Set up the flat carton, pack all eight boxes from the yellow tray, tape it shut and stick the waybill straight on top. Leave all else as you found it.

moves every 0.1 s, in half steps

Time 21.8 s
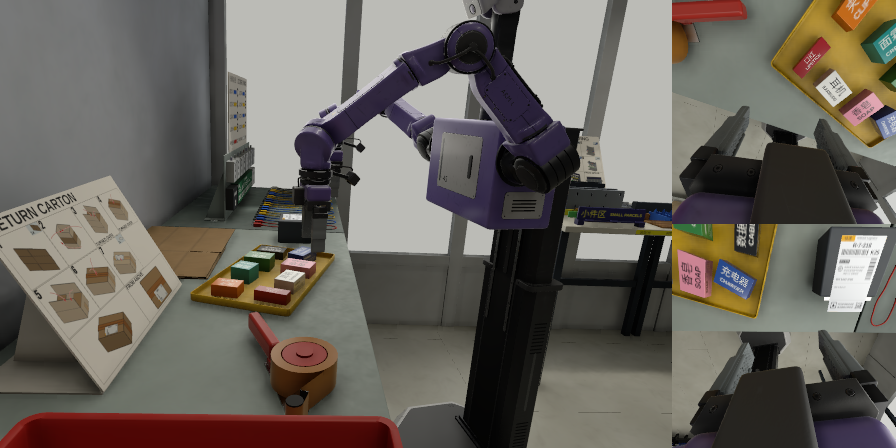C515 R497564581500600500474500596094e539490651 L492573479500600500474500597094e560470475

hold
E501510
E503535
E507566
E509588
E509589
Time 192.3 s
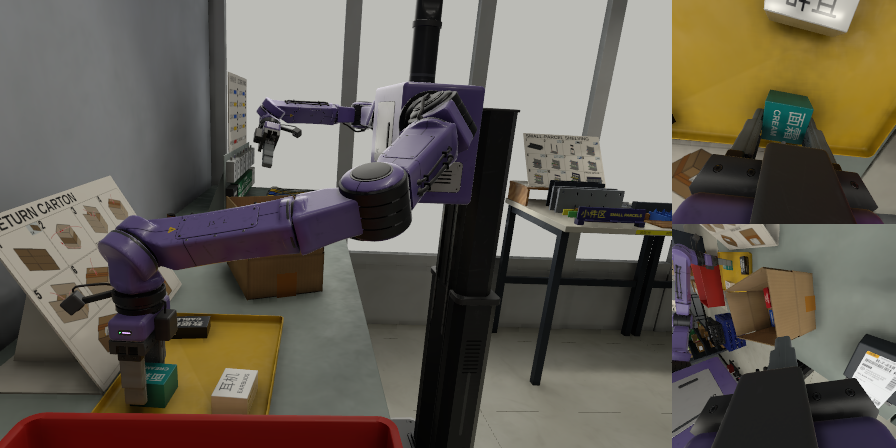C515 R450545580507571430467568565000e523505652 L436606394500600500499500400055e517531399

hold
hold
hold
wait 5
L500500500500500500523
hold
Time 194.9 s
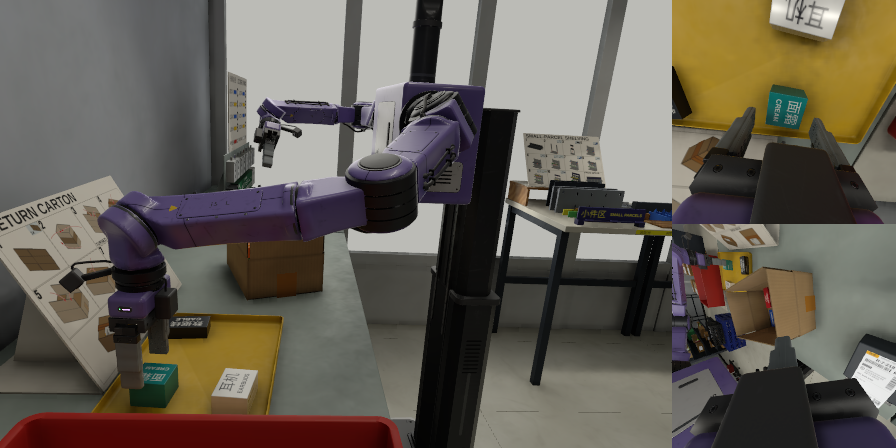C515 R450545580507571430467568565000e523505652 L436599394501600500499500400078e518527397

L500552498
L500524500
hold
hold
hold
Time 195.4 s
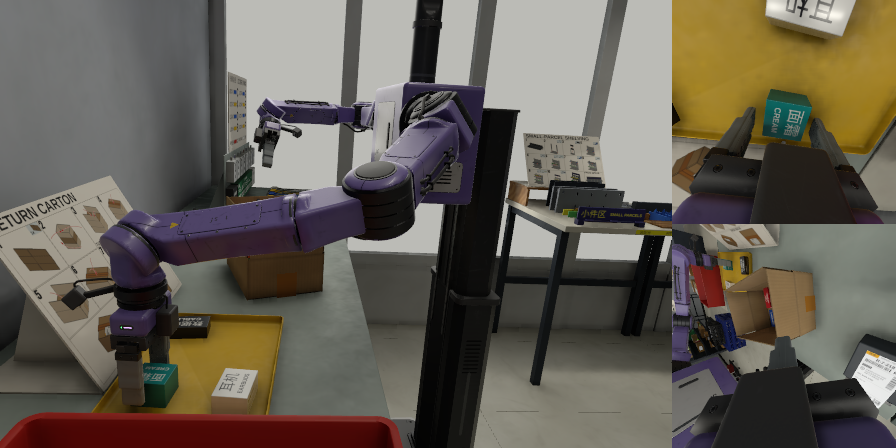C515 R450545580507571430467568565000e523505652 L436604394500600500499500400078e518530398

L500500498500500500464
hold
hold
hold
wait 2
L503446508
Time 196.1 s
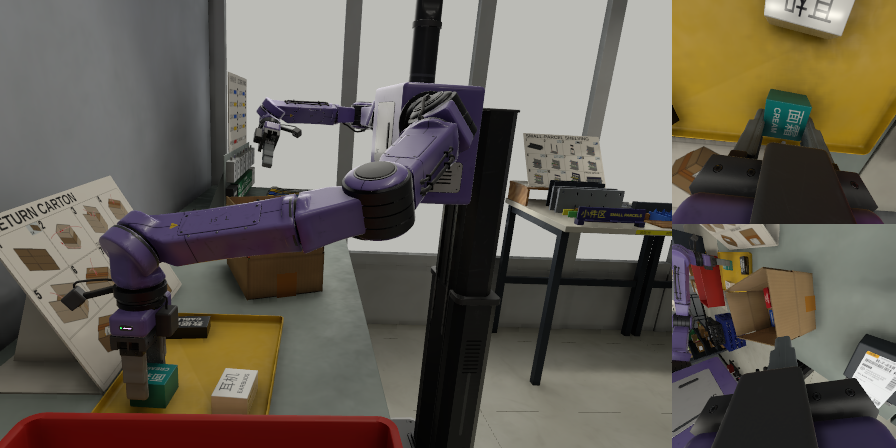C515 R450545580507571430467568565000e523505652 L436604394500600500499500400051e518530398

L506396523500498500500
L516368558500492500500e531452471
L533382596500488498500e528462477
L542398625500486498500e524470482
L545406637500486498500e513470487
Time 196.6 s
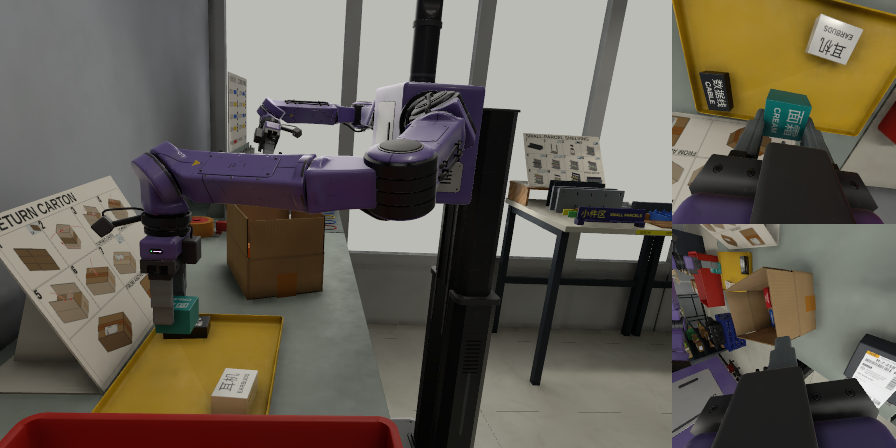C515 R450545580507571430467568565000e523505652 L442580410499600499506500400051e523522393

L547412641500484498500e501476494
L546416643502484498500e490478499
L548418645502482498500e471482509
L548422647502482498500
L550428650500482498500
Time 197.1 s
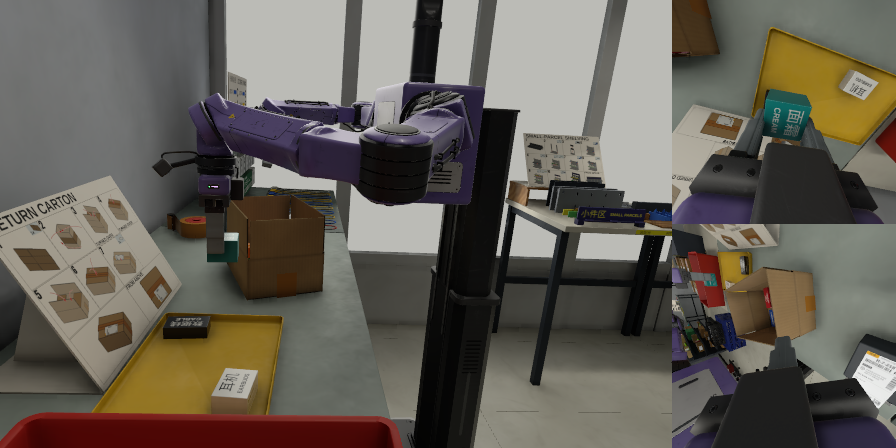C515 R450545580507571430467568565000e523505652 L452562442499600500519500402051e521517393

L550434652500482498500
L551448654500484498500e428480537
L553462658500484498500e417486552
L555478662500486498500
L554486664500486500500
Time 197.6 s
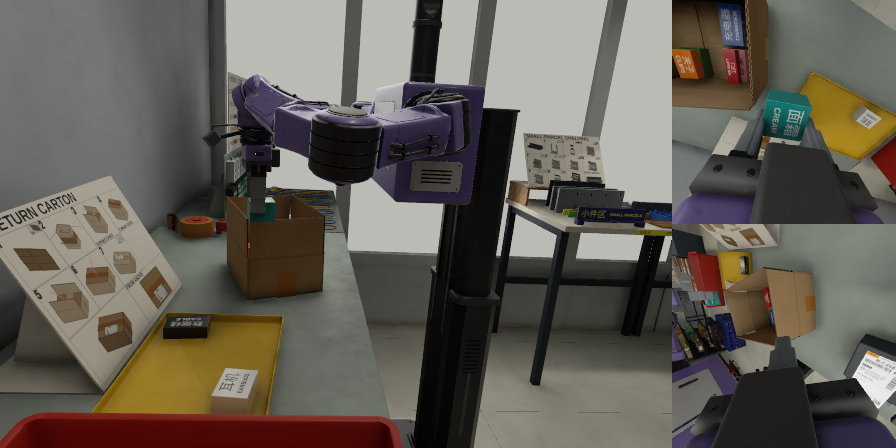C515 R450545580507571430467568565000e523505652 L463553475500600499531499405051e505513402

L554492664500488500500e404480593
L554494664502486500500e409482604
L556494664502486500500e414482618
L553494654502486500500e425474625
L538496608
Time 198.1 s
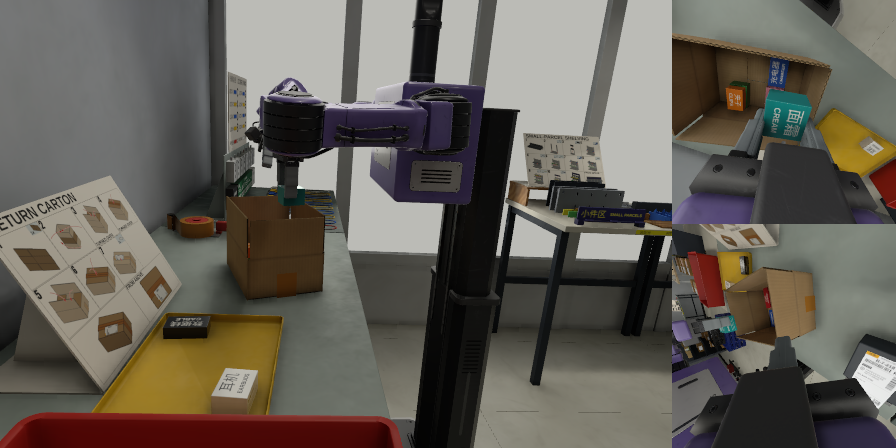C515 R450545580507571430467568565000e523505652 L473552507500600499540499408051e485507425

L519498556
hold
hold
hold
hold
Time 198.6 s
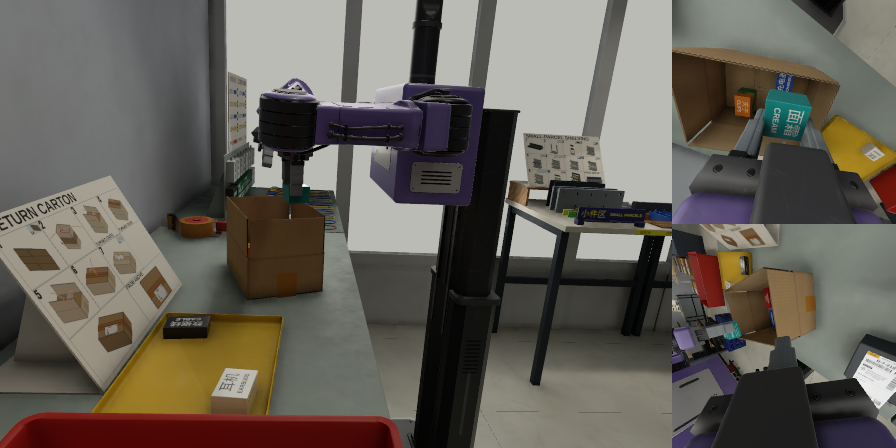C515 R450545579507571430467568566000e523506652 L476552514500600500541500409051e482506431

hold
hold
L500500502
hold
hold
